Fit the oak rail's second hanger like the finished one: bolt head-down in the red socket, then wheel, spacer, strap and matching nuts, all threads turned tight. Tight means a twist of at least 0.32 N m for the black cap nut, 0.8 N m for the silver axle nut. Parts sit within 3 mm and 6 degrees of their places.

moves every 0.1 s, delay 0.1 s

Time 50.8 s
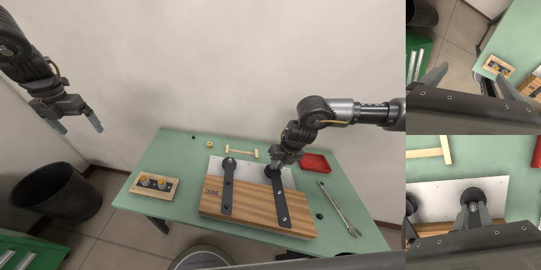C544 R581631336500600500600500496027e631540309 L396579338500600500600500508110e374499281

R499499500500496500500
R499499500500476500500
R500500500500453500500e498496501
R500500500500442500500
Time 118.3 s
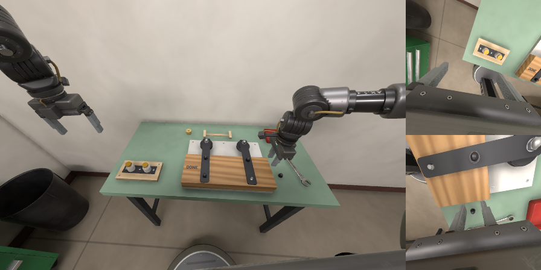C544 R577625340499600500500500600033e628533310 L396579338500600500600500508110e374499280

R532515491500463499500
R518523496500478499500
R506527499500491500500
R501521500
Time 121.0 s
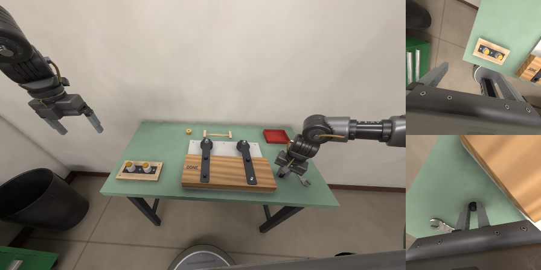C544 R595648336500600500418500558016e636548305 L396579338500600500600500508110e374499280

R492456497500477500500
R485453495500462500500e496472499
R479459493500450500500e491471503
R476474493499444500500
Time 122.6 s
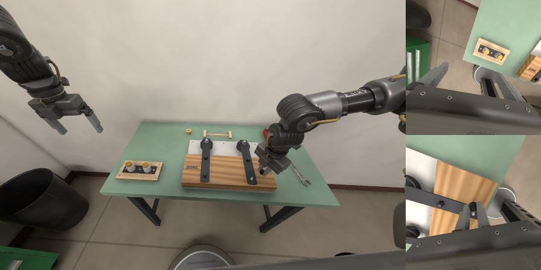C544 R562624326501600501550500413016e615529320 L396579338500600500600500508110e374499280

R481500494500452501500
R488500496500468501500
R494500498500483500500
hold
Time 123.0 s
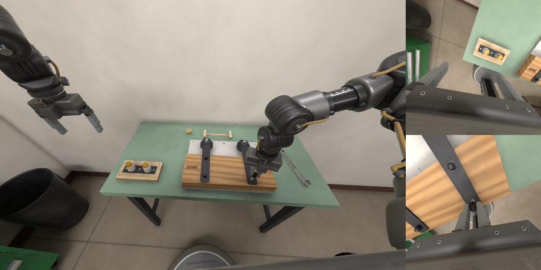C544 R553624323500600500595500469016e608528324 L396579338500600500600500508110e374499280

R500501500500499500500
R500505500
R500508500
R500506500
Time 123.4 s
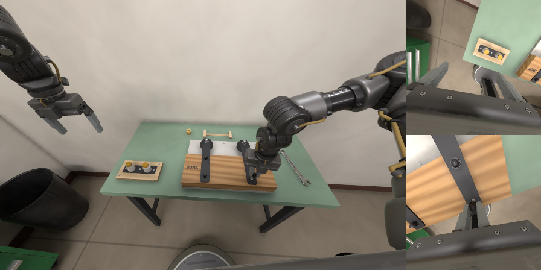C544 R552625323500600500598500478016e607529324 L396579338500600500600500508110e374499280

hold
hold
hold
R501502500
R501505501
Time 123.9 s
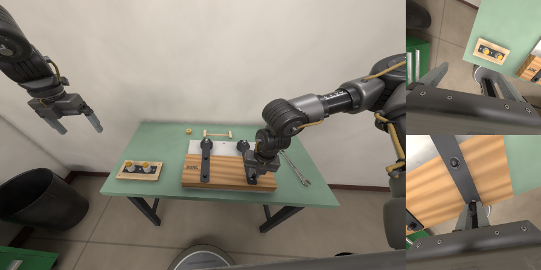C544 R552627323500600500597500478016e606530325 L396579338500600500600500508110e374499280

R500507500
R500508500
R500507500
R500504500500503500500
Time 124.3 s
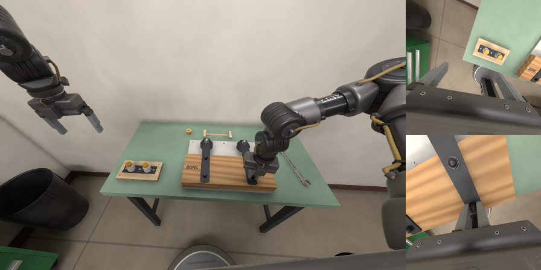C544 R552629323500600500597500478016e606533325 L396579338500600500600500508110e374499280

R500501500500523500500
R500501500500546500500e500499500
R500501500500557500500
R500501500500560500500
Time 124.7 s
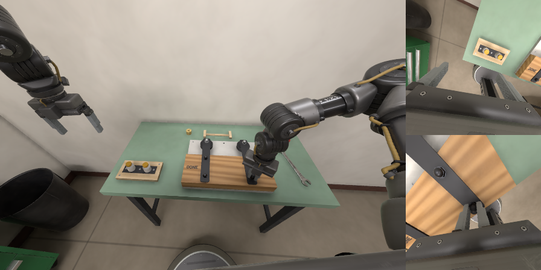C544 R552630323500600500579500439016e606533326 L396579338500600500600500508110e374499281

R500501500500560500500e500500500
R500501500501559500500
R500501500501559500500
R500501500500559500500
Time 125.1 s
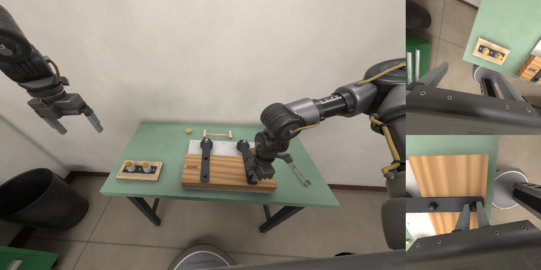C544 R553630323500600500506500400016e606533326 L396579338500600500600500508110e374499281

R500501500500560500500e498499501
R500501500500560500500
R500501500500560500500
R500501500500560500500e499500500
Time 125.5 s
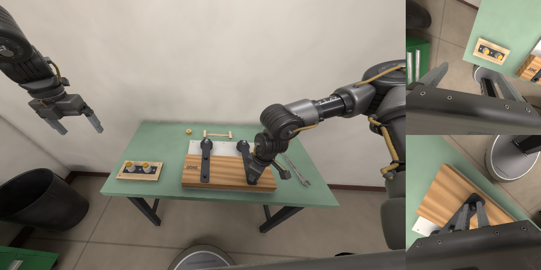C544 R553631323500600500427500431016e606534326 L396579338500600500600500508110e374499281

R500501500500559500500
R500501500500559500500
R500501500500560500500
R500501500500559500500e499499500
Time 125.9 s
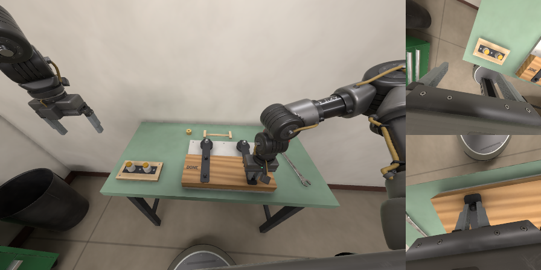C544 R553631323500600500401500510016e607534326 L396579338500600500600500508110e374499281

R500501500500560500500
R500501500500560500500
R500501500500560500500e500500500
R500501500500560500500
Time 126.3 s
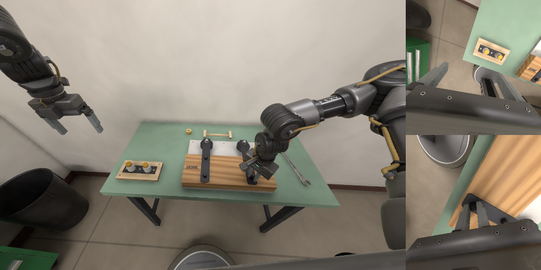C544 R553631323500600500435500576016e607534326 L396579338500600500600500508110e374499281

R500501500500559500500
R500501500500559500500
R500501500500559500500e499499500
R500501500500560500500
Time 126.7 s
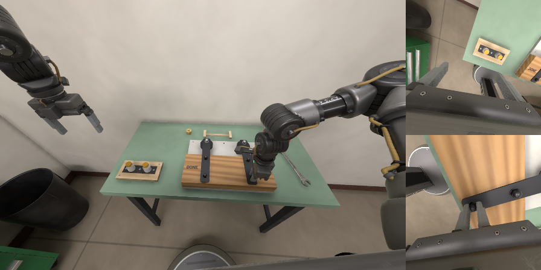C544 R552631323500600500526500597016e607534326 L396579338500600500600500508110e374499280

R500501500500559500500
R500501500500555500500
R500501500500535500500e498499501
R500501500500514500500
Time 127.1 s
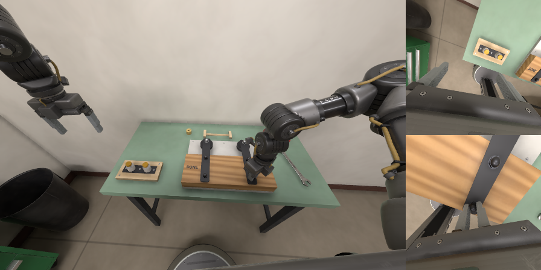C544 R552630323500600500587500549016e607534326 L396578338500600500600500508110e374499280

hold
hold
R500501500500500500511
hold
hold
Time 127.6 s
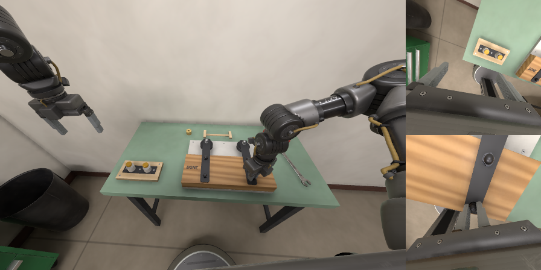C544 R552631323500600500590500544016e606534326 L396579338500600500600500508110e374499281

hold
R500500500500496500500
R500499500500476500500
R500499500500453500500
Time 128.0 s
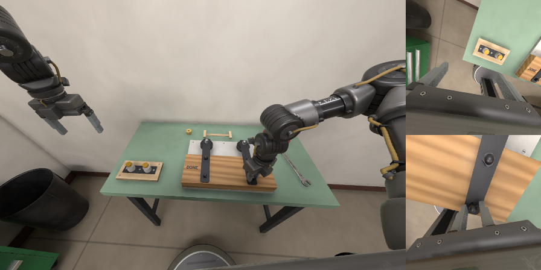C544 R552631323500600500590500544027e606534326 L396579338500600500600500508110e374499280

R500500500500442500500e499499500
R500500500500440500500
R500500500500440500500
R500500500500440500500
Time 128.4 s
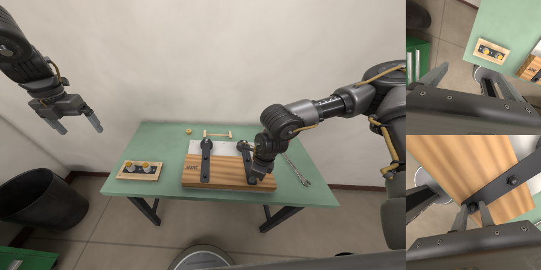C544 R552631323500600500544500590027e606534326 L396579338500600500600500508110e374499280

R501500499500440500500e497498500
R501500499500439500500
R500499500500440500500
R500499500500440500500
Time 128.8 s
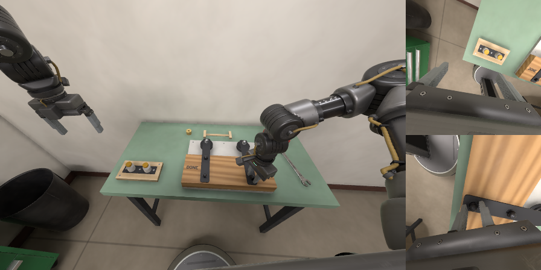C544 R553631323500600500450500586027e606534326 L396579338500600500600500508110e374499280

R500500500500440500500e499498500
R500500500500440500500
R500500500500440500500
R500499500500440500500
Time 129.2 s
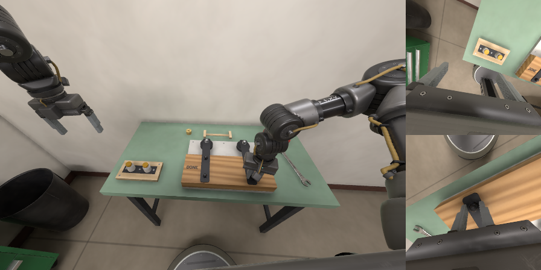C544 R553631323500600500402500517027e606534326 L396579338500600500600500508110e374499280

R500500500500439500500e500498500
R500500500500439500500
R500500500500439500500
R500499500500440500500e501499500
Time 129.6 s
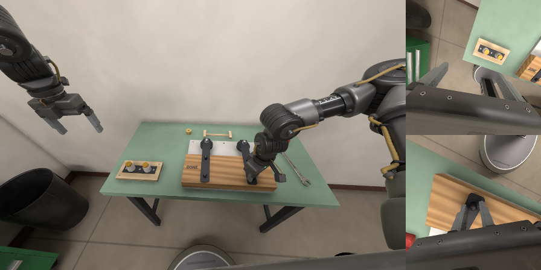C544 R552631323500600500417500444027e606533326 L396579338500600500600500508110e374499280

R500500499500440500500
R500500500500439500500
R500500500499440500500e500499500
R500500500499440500500
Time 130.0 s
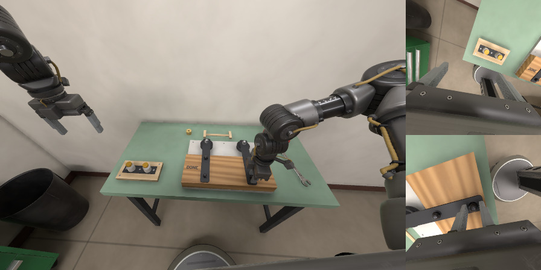C544 R552631323500600500490500401027e606534326 L396579338500600500600500508110e374499281

R500500500500440500500
R500500500500443500482e500499500
R501500500500464500500
R500499500500486500500
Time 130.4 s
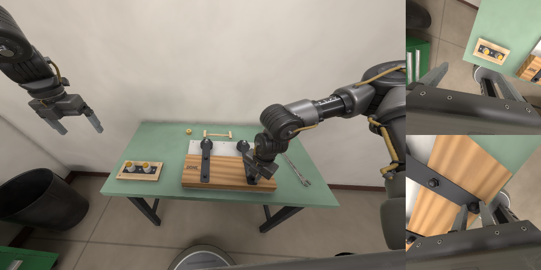C544 R553631323500600500575500434024e606534326 L396579338500600500600500508110e374499280

hold
R500499500500504500500
R500499500500525500500
R500499500500547500500
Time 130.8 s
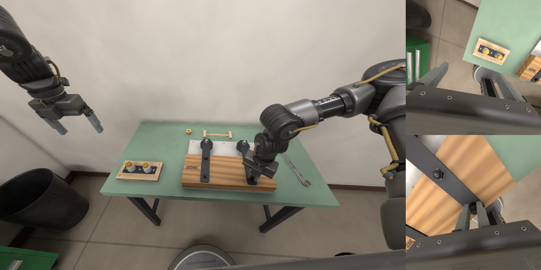C544 R553631323500600500583500444016e606534326 L396579338500600500600500508110e374499280

R500499500500558500500e502499499
R500500500500561500500
R500499500500560500500
R500499500501561500500e500498500
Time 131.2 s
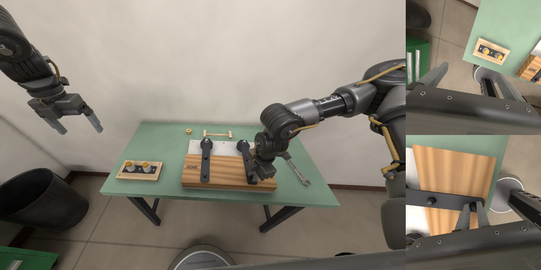C544 R553630323500600500520500402016e606534326 L396579338500600500600500508110e374499280

R500499500501561500500
R500499500500561500500
R500499500500560500500e499498500
R500499500501560500500
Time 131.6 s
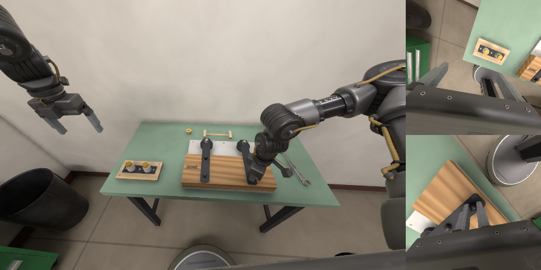C544 R553631323500600500445500416016e607534326 L396579338500600500600500508110e374499280

R500499500500561500500
R500499500500562500500e500498499
R500499500500561499500
R500499500500561499500
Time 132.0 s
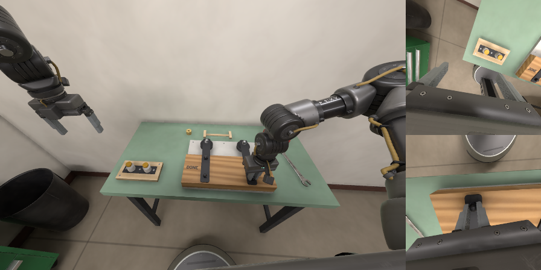C544 R552631323500600500400500499016e607534326 L396579338500600500600500508110e374499280

R501499500500561500500
R501500500500560500500e499498500
R501499500500560499500
R501499500500561499500
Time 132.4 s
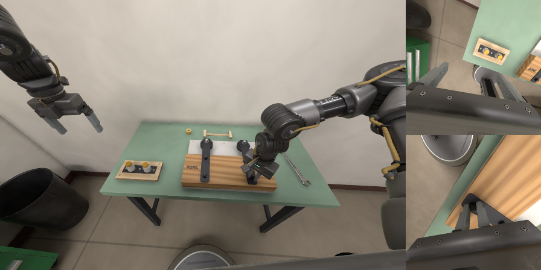C544 R552631323500600500436500576016e607534325 L396579338500600500600500508110e374499280

R501499500500561500500
R501499500500561500500e500499499
R501499500500561499500
R501499500500561499500
